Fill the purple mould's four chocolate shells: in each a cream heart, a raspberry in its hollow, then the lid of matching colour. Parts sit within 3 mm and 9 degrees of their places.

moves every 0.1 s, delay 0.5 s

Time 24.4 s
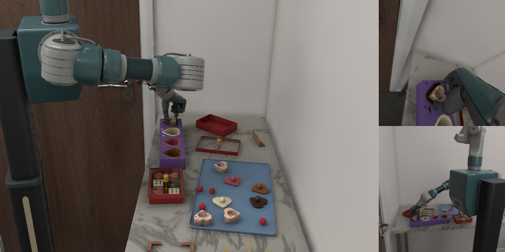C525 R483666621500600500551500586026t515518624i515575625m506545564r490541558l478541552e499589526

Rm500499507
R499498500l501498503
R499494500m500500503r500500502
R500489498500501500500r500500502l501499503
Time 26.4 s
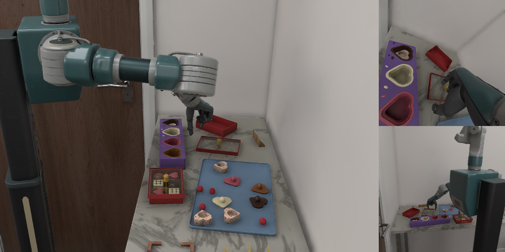C525 R510658578500600500555500584036t515512624i515582625m506543574r490540566l479539559e504577481

R520511464500502500500e491494481
R516516471
R511518482
R504517492500501500500
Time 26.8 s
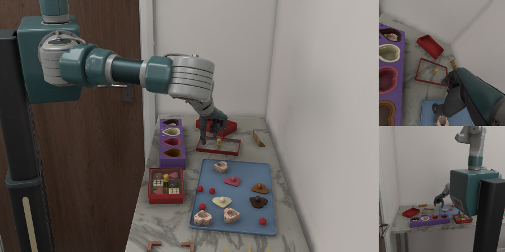C525 R521658560500600500556500583036t515512624i515582625m506543574r490540566l479539559e500573466

R500512497
R499506500499501499500
hold
hold
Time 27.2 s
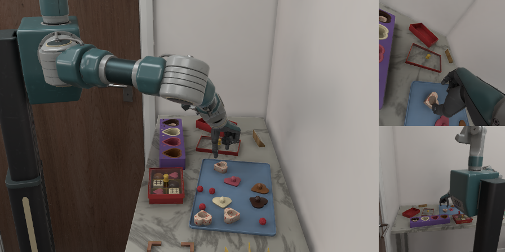C525 R529664548500600500557500582036t515512624i515582625m506543574r490540566l479539559e497573460

hold
hold
hold
hold
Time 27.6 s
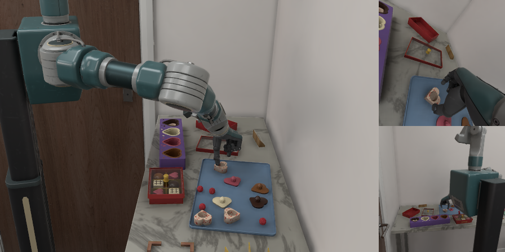C525 R529668547500600499558500581036t515511624i515582625m506543574r490540566l479539559e497576460

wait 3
R497504501
R495508501
R496511500
R498511500t500503500i500497500
R499508501
R499505501501500500500t501508500i501493500m500500497r500501498l500501498
Rt500501500i500499500m500500501r500501500l500500501
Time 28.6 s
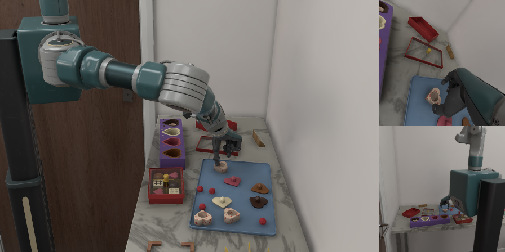C525 R528670547500600499558500581036t515512624i515582625m506543574r490540566l479539559e497577460

R498501500t500505500i500495500m500500499r500500499l501500500
Rt500498500i500502500m500500502r500500501l501500501
Rt500504500i500495500
Rt500504500i500495500r500500501
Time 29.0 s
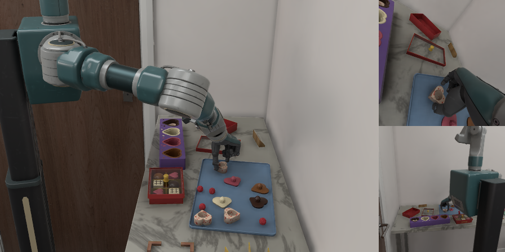C525 R528673547500600500558500581031t515515624i515578625m506543574r490540566l478539559e497580460

hold
Rt500501500i500498500
Rt500506499i501494499m500500498r500500498l500500499
Rt500507499i501492499m500500497r500500497l500500497
R499497501t500509498i501491498m500500497
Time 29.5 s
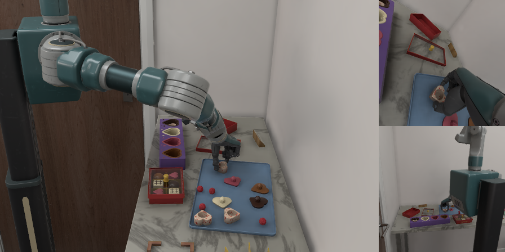C525 R528674547500600500558500581027t515518624i515575626m506543574r490541566l479539559e497580460

R499493501t500508499m500500497r500500497
R497486502500499500500m500500497r500500497l501501498
R495478503m500500497l501501498
R489473508500498500500m500500497r500500497l500501498
R480471516
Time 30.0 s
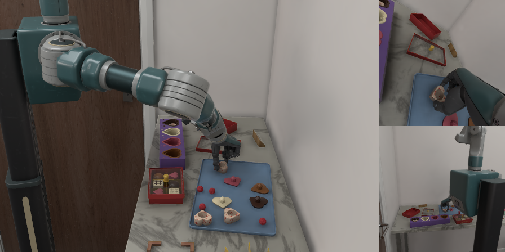C525 R528674547500600500558500581024t515519624i515573626m506543572r490540564l479539557e497580460

R472476523499499500500t501508499m500500497r500501498l500500498
R466485528499498500500
R464493530
R463498530500499500500m500501499r500501498l500501499
